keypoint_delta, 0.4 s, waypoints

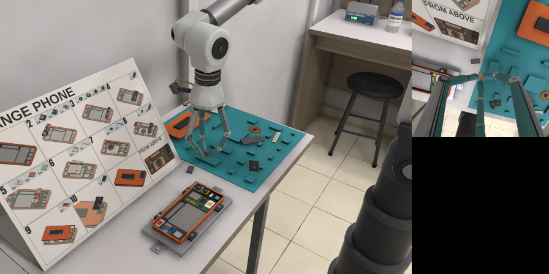R 13 567 761, 0 100 0, 74 0 67, 10, tips 0 -11 199, 10 6 199, -10 6 199. Base. Camera 626, 1 56 83, 100 -3 0

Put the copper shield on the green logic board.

R499504394517500501481500499t500506498i492495497m508495497 B500500500
